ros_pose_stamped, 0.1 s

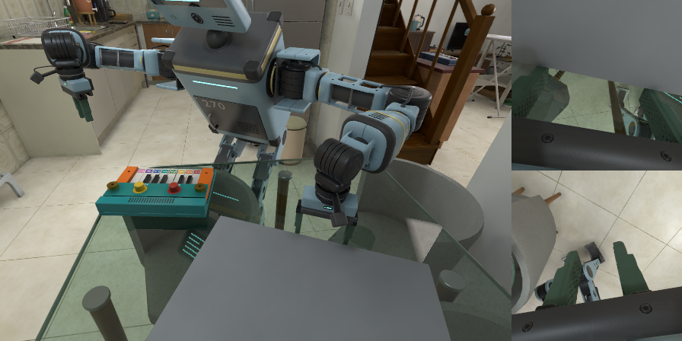R 420 -350 143, 0 0 -100, -27 -96 0, 36. L 472 454 12, -2 0 -100, 13 -99 0, 100. Base. Camera 940 481 479, -77 -33 -55, -41 91 2
right_pose: {position: {x: 0.4200, y: -0.3505, z: 0.1430}, orientation: {x: 0.991, y: -0.137, z: 0.000, w: 0.001}}
right_gripper: {position: 0.0364}
left_pose: {position: {x: 0.4722, y: 0.4542, z: 0.0124}, orientation: {x: 0.998, y: 0.063, z: -0.012, w: 0.000}}
left_gripper: {position: 0.0997}
base: {forward: 0.0000, left: 0.0000, turn_left: 0.000}

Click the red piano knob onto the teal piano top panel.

right_pose: {position: {x: 0.4207, y: -0.3505, z: 0.1425}, orientation: {x: 0.991, y: -0.137, z: 0.000, w: 0.001}}
left_pose: {position: {x: 0.4914, y: 0.4521, z: 0.0114}, orientation: {x: 0.998, y: 0.062, z: -0.005, w: -0.002}}
left_gripper: {position: 0.0996}
base: {forward: 0.0001, left: 0.0001, turn_left: 0.000}
